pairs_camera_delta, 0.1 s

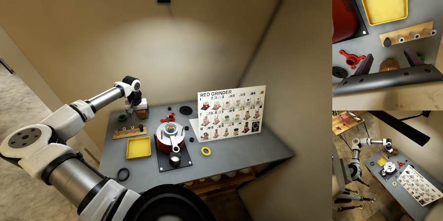R -158 42 690, 0 73 68, -98 13 -14, 86. Base. Head 4 44. Camera 632, 0 -72 -69

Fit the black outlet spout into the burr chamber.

position x=-2 y=+13 z=+15 rotation rx=+0.3 ry=-0.1 rz=+0.1 | base forward=+0 left=+0 turn_left=+0.0
